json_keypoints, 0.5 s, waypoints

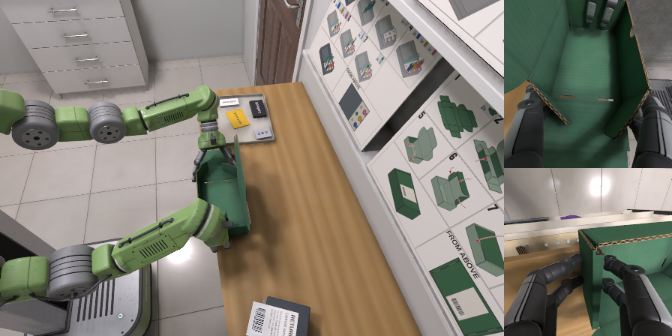R 601 -77 26, 18 25 -95, 3 96 26, 10, tips 18 -15 144, 18 11 143, -18 11 143, -18 -13 144. L 615 141 25, 2 -71 -71, -100 -2 0, 126, tips 18 78 145, 18 -80 145, -18 -67 146, -18 61 145. Base. Camera 585 -443 862, 15 57 -81, 98 -20 4
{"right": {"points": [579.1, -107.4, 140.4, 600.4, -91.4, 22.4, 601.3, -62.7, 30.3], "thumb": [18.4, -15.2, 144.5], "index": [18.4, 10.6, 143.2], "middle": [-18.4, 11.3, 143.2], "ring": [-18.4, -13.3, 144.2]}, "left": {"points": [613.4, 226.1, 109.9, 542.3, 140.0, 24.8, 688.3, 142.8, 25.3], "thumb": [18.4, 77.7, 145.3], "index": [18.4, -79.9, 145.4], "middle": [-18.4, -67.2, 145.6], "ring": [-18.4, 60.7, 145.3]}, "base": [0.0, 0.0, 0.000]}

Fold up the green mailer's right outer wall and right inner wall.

{"right": {"points": [580.1, -80.7, 146.7, 601.2, -91.0, 28.6, 601.9, -71.0, 28.7], "thumb": [18.4, -2.3, 138.9], "index": [18.4, -2.5, 137.1], "middle": [-18.4, -4.6, 136.8], "ring": [-18.4, 8.0, 134.1]}, "left": {"points": [611.6, 224.8, 102.8, 539.7, 139.4, 17.6, 685.8, 141.1, 17.8], "thumb": [18.5, 75.4, 146.3], "index": [18.4, -75.4, 147.2], "middle": [-18.4, -65.1, 146.1], "ring": [-18.4, 55.2, 146.7]}, "base": [0.1, -0.1, 0.000]}
